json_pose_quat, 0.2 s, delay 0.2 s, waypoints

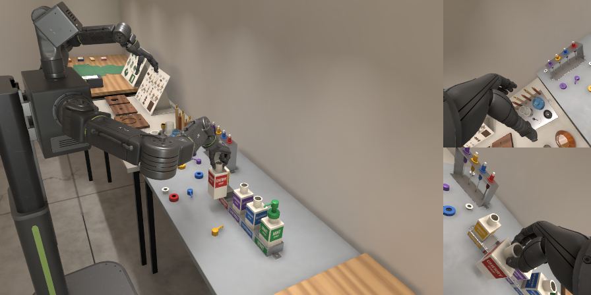R 512 -284 199, 0 0 -100, 99 10 0, 22, tips 13 21 104, 20 56 105, 4 56 105, -8 35 47, -18 35 43. L 482 302 415, 0 0 -100, -100 0 0, 81, tips 13 10 103, 18 -89 104, 3 -90 105, -11 -90 102, -24 -88 86. Base. Camera -93 -1189 829, 50 74 -45, 84 -55 4
{"right": {"position": [0.512, -0.284, 0.199], "rotation": [0.002, -0.671, -0.742, 0.002], "gripper": 0.022, "thumb": [0.013, 0.021, 0.104], "index": [0.020, 0.056, 0.105], "middle": [0.004, 0.056, 0.105], "ring": [-0.008, 0.035, 0.047], "little": [-0.018, 0.035, 0.043]}, "left": {"position": [0.482, 0.302, 0.415], "rotation": [0.001, 0.707, -0.707, -0.001], "gripper": 0.081, "thumb": [0.013, 0.010, 0.103], "index": [0.018, -0.089, 0.104], "middle": [0.003, -0.090, 0.105], "ring": [-0.011, -0.090, 0.102], "little": [-0.024, -0.088, 0.086]}, "base": [0.000, 0.000, 0.000]}

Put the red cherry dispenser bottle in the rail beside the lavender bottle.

{"right": {"position": [0.565, -0.284, 0.186], "rotation": [-0.001, -0.664, -0.748, -0.003], "gripper": 0.008, "thumb": [0.015, 0.044, 0.097], "index": [0.018, 0.044, 0.101], "middle": [0.004, 0.045, 0.100], "ring": [-0.008, 0.035, 0.048]}, "left": {"position": [0.481, 0.302, 0.416]}, "base": [0.000, 0.000, 0.001]}
